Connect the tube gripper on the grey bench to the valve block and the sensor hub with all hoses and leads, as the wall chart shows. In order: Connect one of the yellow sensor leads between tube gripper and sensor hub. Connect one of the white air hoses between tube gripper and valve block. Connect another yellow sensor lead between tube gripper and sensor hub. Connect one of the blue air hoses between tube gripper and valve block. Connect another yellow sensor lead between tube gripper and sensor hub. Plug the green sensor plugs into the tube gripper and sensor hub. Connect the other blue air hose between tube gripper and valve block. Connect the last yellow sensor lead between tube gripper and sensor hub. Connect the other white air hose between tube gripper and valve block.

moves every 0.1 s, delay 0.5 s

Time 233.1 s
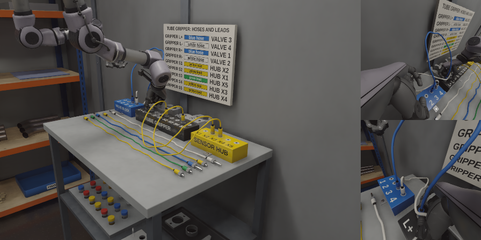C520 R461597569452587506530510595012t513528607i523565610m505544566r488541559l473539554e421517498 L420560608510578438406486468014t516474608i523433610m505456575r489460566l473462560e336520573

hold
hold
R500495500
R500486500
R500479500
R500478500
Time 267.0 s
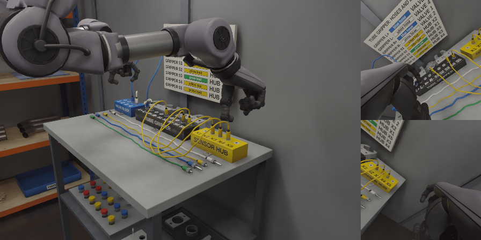C520 R534560412507600498579495561032t515514610i524579611m505544574r489540566l473538559e442512357 L444560516499600507428505431032t515486609i524422611m505456574r489460566l473462560e378512433

B498532500
B495544500
R499501501 B493553500
B492557500
B492560500
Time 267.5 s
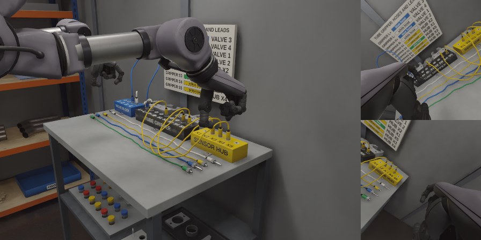C520 R523560404508600498579494561032t515514610i524579611m505544574r489540566l473538559e431512349 L434560508500600507428505431032t515486609i524422611m505456574r489460566l473462560e367512424

B492558500
B493554500
B494545500
B495535500
B497522500
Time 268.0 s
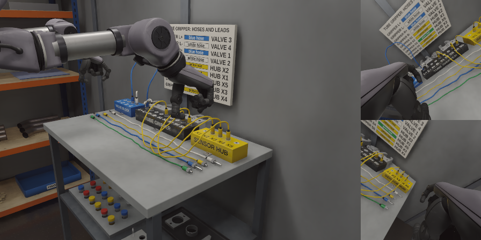C520 R505560421508600498579495561032t515514610i524579611m505544574r489540566l473538559e413512366 L415560525500600507428505431032t515486609i524422611m505456574r489460566l473462560e349512441

B499508500
hold
hold
hold
hold
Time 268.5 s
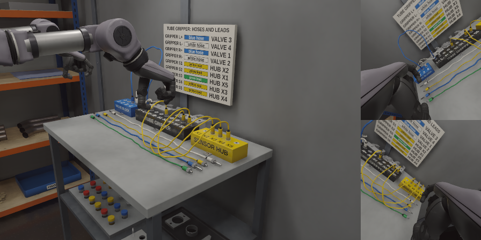C520 R484560439508600498579495561032t515514610i524579611m505544574r489540566l473538559e392512384 L394560543499600507428505431032t515486609i524422611m505456574r489460566l473462560e328512459

hold
R505509494494500496500t500498502i500502502 L495509506505500505500t500502502i500498502
R509518489488501491500t500495507i500505507 L489518513510499510500t500505507i500495507
R510521488487501490500t500492511i500506510 L488520514512499512500t500508511i500495509
R510521489486501490500t500494509i500504509 L488521514513499513500t500507511i501493510
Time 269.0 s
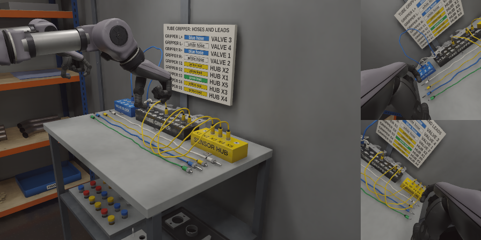C520 R483560440508600498579495561032t515514610i524579611m505544574r489540566l473538559e391512385 L393560544500600507428505431032t515486609i524422611m505456574r489460566l473462560e326512461

R510521490486501490500t500497505i500504506 L490522512513499512500t500504506
R507521492486501490500 L491522511513499512500
R505521493486500489500t500499501 L492522509512499513500
R505521495487500489500 L494521507512499512500t500501500
R504522497487501490500 L495521506512500512500
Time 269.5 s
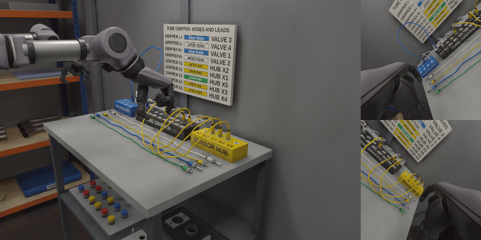C520 R486566436518597485579495561040t515509618i524584619m505544574r489540566l473538559e390512388 L389566549487597519428504431040t515491617i524416618m505456574r489460566l473462560e328513461

R503523497486501490500 L496523505512500512500
R502522497486500490500 L496523506512499512500
R502520497488500491500 L496520505511499511500
R502512498492500494500 L498512503508500507500
R501503500
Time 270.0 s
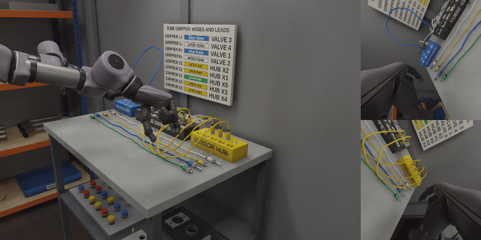C520 R491577431535585460579496561046t515505623i524588625m505544574r489540566l473538559e392514391 L383577556465585540429504430046t515495623i524412624m505456574r489460566l473462560e331514463

hold
R500500500
hold
hold
hold
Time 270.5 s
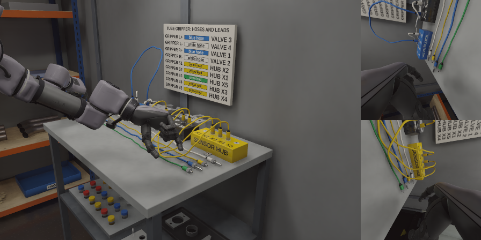C520 R493587429547567442579497561046t515505623i524588625m505544574r489540566l473538559e398516394 L381587559449566555429503430047t515496623i524412624m505456574r489460566l473462560e334517469

R501499499
hold
R500500500
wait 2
R509516514500499500500 L516516505
R516531528500498500500 L531531510
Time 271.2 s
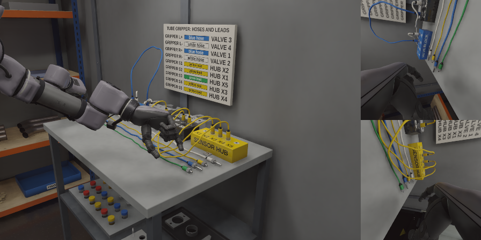C520 R493587429547567442579497561046t515505623i524588625m505544574r489540566l473538559e398517394 L381587559449566555429503430047t515496623i524412624m505456574r489460566l473462560e334517469

R518531529 L532531512500500499500
R511529519501499501500 L521529506
R504524508 L509524502
R502517503 L504517500
R498513500 L499513498
R496511497 L496511497
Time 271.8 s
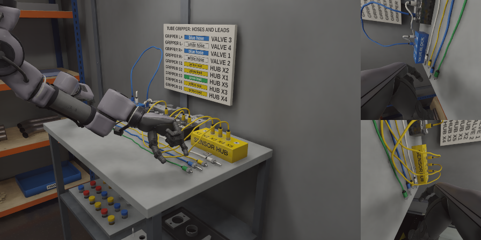C520 R498595436549566443578497562046t515505623i524588625m505544574r489540566l473538559e405519399 L389595562449566555429504430047t515496623i524412624m505456574r489460566l473462560e341519475

R494507494 L493507494
R492501493t500501498i500499498 L491501493t500498498i500502498
R491498492500500500500t501505493i500495493 L491498492t500495493i500505493
R494496494t501508489i500492489 L493496495t500492489i499508489
R499496498501501498500t500510488i499491488 L498496499501500499500t500490488i499509488
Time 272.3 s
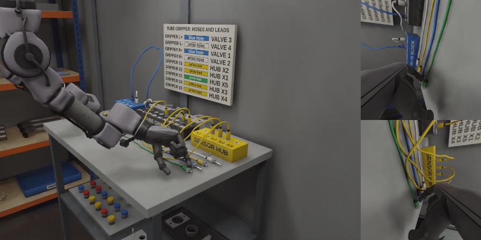C520 R499606440548567443578497563046t515505623i524588625m505544574r489540566l473538559e416521406 L393606562449566555429504430047t515496623i524412624m505456574r489460566l473462560e350521484

R503498501502501497500t500510492i500491492 L501497502502499498500t500490492i499509492
R505499503502501497500t499510497i499491497 L503499504503498497500t500490497i499509497
R505500503502502497500t500507499i500496499 L503500504503498497500t500494499i500502499
R505500503503502497500t500504499i499496499m500500499r500500499l500500499 L503500505503498497500t501495499i500504499m500500499r500500499l500500499
R505500502503502497500t500498500i500498500m500500501r500500501l500499500 L503501505503498497500t500501500i500501500m500501500r500500501l500500499
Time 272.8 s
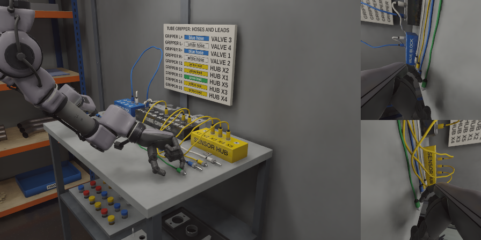C520 R496606436549567444578496563035t516512614i524580615m505544574r489540566l473538559e413521403 L389606559450567555429504430035t515488614i524420615m505456574r489460566l473462560e346521481

R505501502502502497500t500501500i500496500m500500501r500500501 L503501504503498497500t500499500i500504500m500501500r500500501l500500501
R505501503502502496500t500502500l500500501 L503501505503498497500t500498500m500500501l500500501
R505501503503502496500t501502499i500497499m500500499r500500499 L503501505503498497500t500498499i500503499m500499500r500500499
R504501502503502497500t501507498i500492497m500500497r500500497l500501498 L503501504503498497500t501492497i500508497m500500497r500500497l500500498
R504501502502502497500t500501500i500500501m500499500r500500499l500500499 L503501504503498497500t500499500i500500501m500500499r500501500l500500499
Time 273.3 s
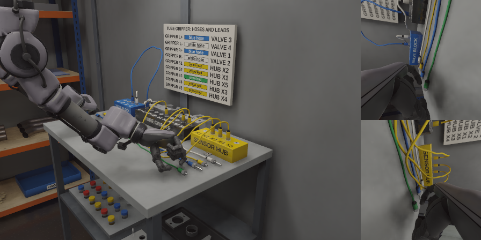C520 R498606438551567445579489560019t515524608i523570609m505544574r489540565l473538559e415521405 L390606561451567557432511428019t516477608i523429609m505456574r489460565l473462559e347521483

R504500503502502497500t500502500i500498500m500500501 L503500504503498498500t500498500i500502500r500500501
R503500502502501498500t499498501i500504501r500500502l500500501 L502500503t499503502i500497502m500500502l500500501
Ri500503501r500500501 L501500500500500499500i500498501
Ri500503501 L500500500
hold
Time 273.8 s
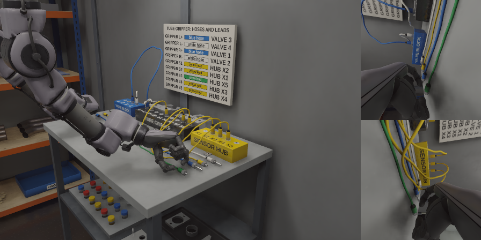C520 R501606439553566446581481556011t516527607i522563608m505544573r489540565l473538559e419521407 L392606564453566559435520426010t516472607i522437607m505457573r489460564l473462559e350521486

R500500500500501500500 L500500501500499500500
R500502501500504500500 L501502501500494501500
R501504502499507501500 L503504501501490501500
R502506503499507501500 L504506502501491500500
R501507501500504500500 L501508502500494500500
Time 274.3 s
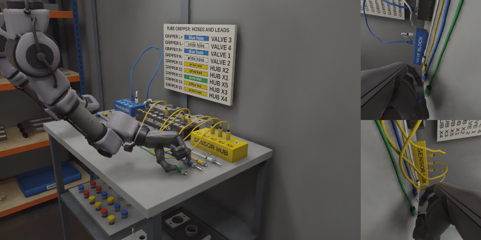C520 R502606440554565447581477554014t515526608i523567610m505544574r489540566l473538559e420521408 L393606565454566559437522426014t515474609i523433610m505457574r489460566l473462560e352521488

R499509500500502500500 L499509500
R500508500 L500508499
R500504500
Lt501500500
hold
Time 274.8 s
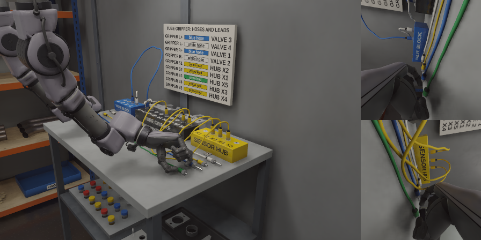C520 R502608440549565442585478547015t515526608i523567610m505544574r489540566l473538559e423521413 L393608565447565554446523419014t515474609i523433610m505457574r489460566l473462560e359521491

Rt501501501i500498500 L500501500t502498500i500502500
Rt501505501i499495500 Lt501495500i499505500
hold
Ri499495500 Li499505500
Ri499495500 Li499505500
Rt501501500i499495500 Lt501499501i499505500
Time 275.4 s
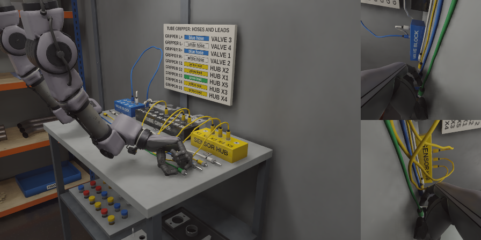C520 R502611440548565441586478546014t514526608i523567610m505544574r489540566l473538559e427521416 L393611565446565553447522418014t514474608i523433610m505457574r489460566l473462560e363520495

Rt501502500i499495500 Lt501498501i500505500
Rt501504500i500495500 Lt501496500i500505500
R500501499t501501499i500498499 Lt501500499i500501499
Rt501505498i500495497m500500498r500500499l500500499 Lt501497498i500503498m500500499r500500499l500500499
Rt501508496i499492495m500500497r500500497l500500497 Lt501494497i499506496m500500497r500500497l500500497
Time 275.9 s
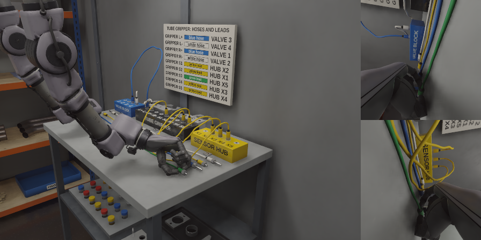C520 R502611440548565441586478546006t514531609i522560610m505544574r489540566l473538559e427521416 L393611565446565553447522418006t514469608i522440610m505457574r489460566l473462560e363520495

Rt501509496i499491495m500500497 Lt501493497
Rm500500497r500500497l500500498 Lt501497499i500504498m500500497r500500497l500500497
Rt502508497m500500497r500500497l500500498 Li500503498m500500497r500500497
Rm500500497r500500497l500500498 Lm500500497l500500498
Rm500500497r500500497l500500498 Lm500500497r500500497l500499498
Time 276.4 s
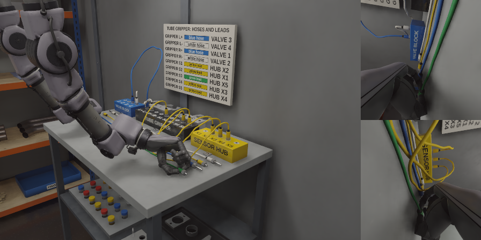C520 R502611440548565442586478546003t515532608i522557610m505544574r489540566l473538559e427521416 L393611565446565553447522418003t515468608i522444610m505457574r489460566l473462559e363520495

Lm500500497r500499498
R499499499t502509496i499490494m500500497r500501497l500501498 L499499500i500504498r500499498l500499499
R498491499t503512495i499487493m500500497 L499491498t501496498i500505497m500500497r500499498l500499498
R495482498501499500500t502511496i499489494m500500497r500501498l500501498 L497482496499501500500r500499498
R486480490504497503500t502507498i499492496m500501498r500501499 L488480488496504497500t500494498i499507497m500499498r500499498l500499498
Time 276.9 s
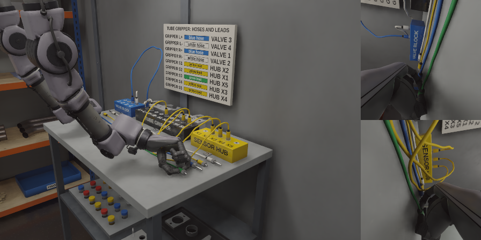C520 R502611440548565442586478546001t514534608i522556610m505544569r489540561l473538555e427521416 L393611565446565553447522418002t515468608i522444609m505457569r489460561l473462555e363520495

R476481482506495506500r500501499l500501499 L478481480494508494500
R471483477508493507500t502508497i499491495r500502499l500501499 L473483475491511492500t501492498i499508496m500499499r500499499
R473485478510492508500t502510496i499490494 L475484477490512491500t502491497i499509494m500499499
R479484484511492510500t502511495i499488493 L483483482489510490500t502490496i499510493
R485482492511493511500t503512494i499487492 L490482487488508490500t502489496i499512493
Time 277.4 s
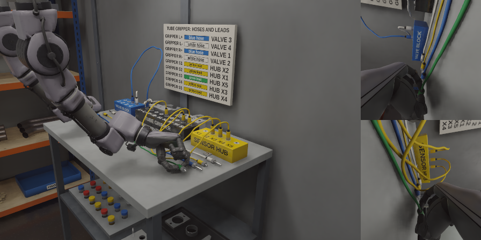C520 R501607440548566442586478547001t514534608i522556610m505544564r488541557l473539552e421521412 L393607564446566553446522418002t515467607i522444609m505457565r488458557l472461552e358521490

R491479499512494512500t503514494i499486491 L497479491486507490500t503488495i499513492
R495479503511495513500 L501479495486505491500
R497478505511496513500 L505479496486505491500i499513491
R497479505511496513500 L505479496486505492500
R496479505510495513500 L505479495485505492500
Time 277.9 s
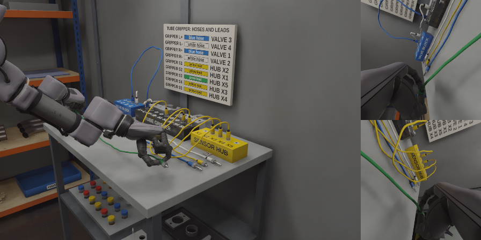C520 R487598430543581460582483554002t514534608i522556610m505545563r488543555l472540551e400516390 L382598553466581548435517426002t514467608i522444610m505455563r488457556l472460551e331517470

R496478508510495514500 L507477495484505492500
R496476510510495515500 L508476495483505492500
R497474510510494516500 L509475495483506493500
R497474510509494516500 L510474495483506493500
R497473511509494516500 L511473496483506493500
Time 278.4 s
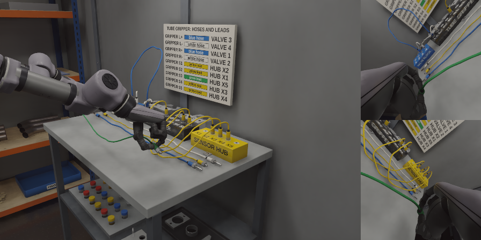C520 R483587432524596483580490559001t513534608i522556611m505545563r488543555l472540551e391512385 L383587549487596526430510430002t514467608i522445610m505455563r488457556l472460551e324512463

R497472512509494516500 L511472496483506494500
R498472512508494516500 L512472496483506495500
R499471513508494517500 L512471496482506494500
R499471513508494517500 L512471497482506494500
R498471512508495517500 L512472497482505495500
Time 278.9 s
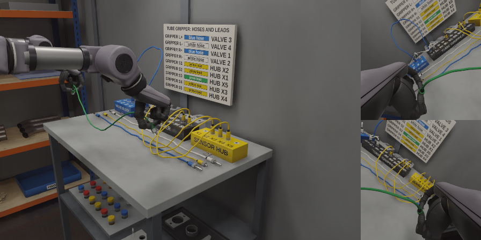C520 R480574438497600503575500567001t513534608i522556611m505545563r488543555l472540551e398511375 L388573544503600497423500436002t514467608i522445610m505455563r488457556l472460551e315511472

R499471512508495517500 L513471497482505495500
R499472513508494516500 L512472497483506495500
R499473513508495516500 L511474497483505495500
R501483508505497511500t505513494 L508482499488503497500
R502495502
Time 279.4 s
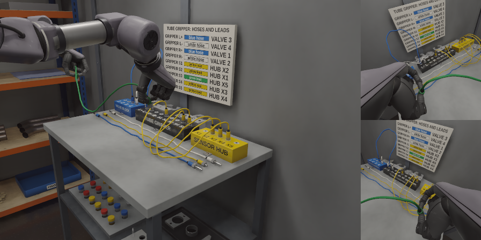C520 R477557445468593516564509576001t513534608i522556611m505545563r488543555l472540551e419509363 L395557541512593466415492448002t514467608i522445610m505455563r488457556l472460551e305508495

Rt505512495i499487491 Lt503489496i499512492
Rt504508497i499490494 Lt502494498i499508494m500500499
Rt504506498i500492495 Lt502496499i499507495
R501500500
hold
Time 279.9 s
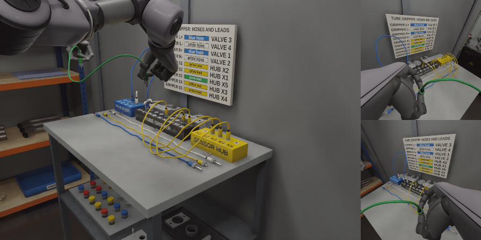C520 R475543452443579523553514584001t513534608i522556611m505545563r488543555l472540551e440502355 L402542537514579440409486460002t514467608i522445610m505455563r488457556l472460551e301501516

R501500501
hold
hold
hold
hold
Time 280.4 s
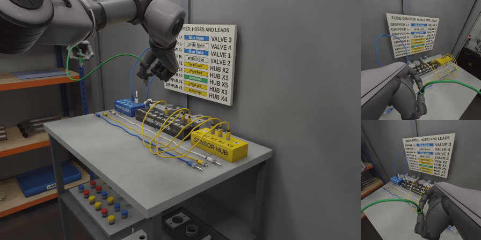C520 R475543452442578523553514584002t515533608i522556611m505545563r488543555l472540551e441502355 L402543537514578439410485460003t514468608i522445610m505455562r488457556l472460551e301501517

hold
hold
hold
B500498500
B501490500
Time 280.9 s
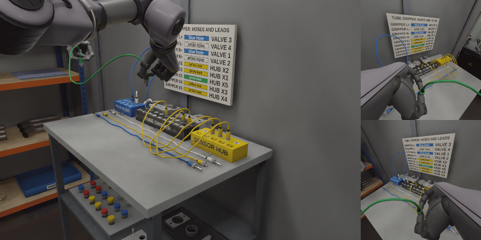C520 R475543452442578523553514583002t516533609i522556610m505545563r488543555l472540551e441502355 L402543537514578439410485460003t515468608i522445610m505455562r488457556l472460551e301501517

B502477500
R502500498 B503463500
B504452501
B505444501
Rt501507497 B505441500
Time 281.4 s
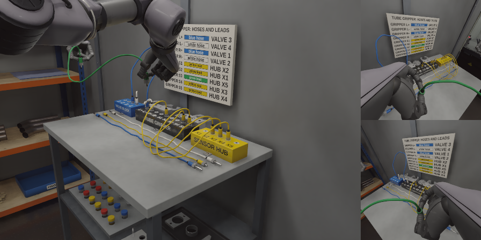C520 R475543452442578524553514583002t516533609i522556610m505545563r488543555l472540551e441502355 L402543537514578439410485460003t515468608i522445610m505455562r488457556l472460551e301501517

B505442500
B505447501
B504453501
B503465500
B502479500
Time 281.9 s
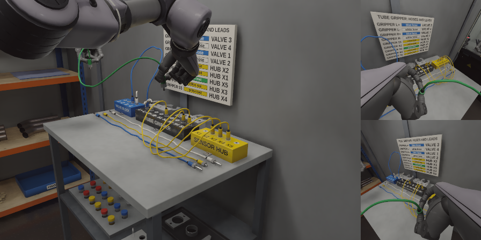C520 R491543438442578523553514584002t516533609i522556610m505545563r488543555l472540551e456502340 L417543523515578439410485459003t515468608i522445610m505455562r488457556l472460551e316501502

B503492500
B511500500
B525501500
B540500500
B548499500
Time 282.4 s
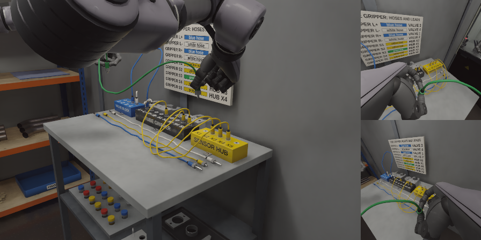C520 R511543418442578523553514584002t515533608i522556610m505545563r488543555l472540551e477502321 L437543503515578439410485459003t515468608i522445610m505455562r488457556l472460551e336501483

B549499500
B542499500
B530500500
B513500500
hold
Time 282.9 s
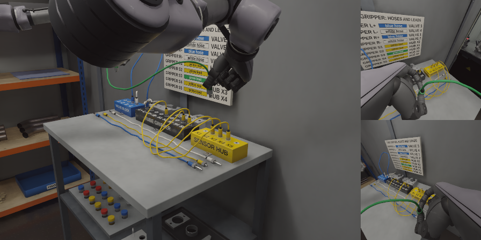C520 R519543424442578523553514584002t515533608i522556610m505545563r488543555l472540551e485502327 L445543509515578439410485459003t515468608i522445610m505455562r488457556l472460551e345501488

hold
hold
hold
hold
hold
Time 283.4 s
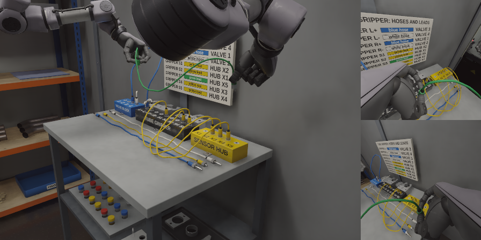C520 R535543437442578523553514584002t515533608i522556610m505545563r488543555l472540551e500502339 L461542522515578439410486459003t515468608i522445610m505455562r488457556l472460551e360501501

R509502520502496502500 L522502505497504500500
R518504540503492504500 L545505510495508499500
R524503550504491505500t501508497i499491494 L557504513494510498500t502493497m500500501
R519508546504491505500t501509496i499490493 L553508510494510499500t502491497i499509494
R517519543504491504500t502510496i499489493 L549519508495509499500t502490496i499510493
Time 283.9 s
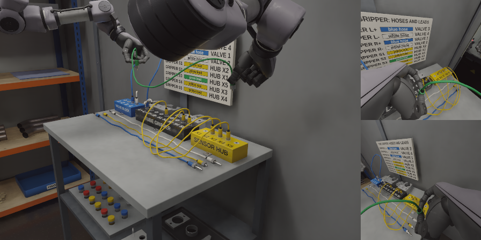C520 R534543436442578523553514584002t515533608i522556610m505545563r488543555l472540551e499502339 L460543521515578439410485459003t515468608i522445610m505455562r488457556l472460551e359501500

R515530536503493503500t503512495i499488492 L541530507496507499500t502489496i499511493
R508541526502496502500t503513494i499486491 L528541503498504500500t503488495i499512492
R504548517 L518548501500502500500t503487495i499513491
R501553511500500500500 L512553499
R501552508t504513494i499486490 L508552500
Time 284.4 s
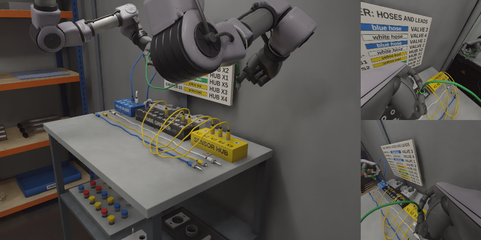C520 R541546455434572520541513590002t514534608i522556610m505545563r488543555l472540551e504516370 L481546525507572431405484473003t515468608i522445610m505455563r488457556l472460551e394517499

R501544505 L505545500
R500537503 L503537500
R500526502 L501526500
R500519501 L500519501
R501515499 L500515501
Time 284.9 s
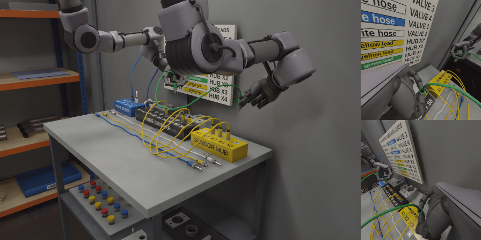C520 R546568469429568517533511594001t513534608i522556610m505545563r488543555l472540551e508518393 L496568527502568427403484482002t514467608i522445610m505455563r488457556l472460551e419517499

R501513499t504511496i499487492 L500513500
R500508500t504510496i499489492 L500508500t503490496i499511492
Rt503506498i499492495m500500499 Lt502491497i499510493
Rt503506498 Lt502495499i499507496m500500499l500499499
hold
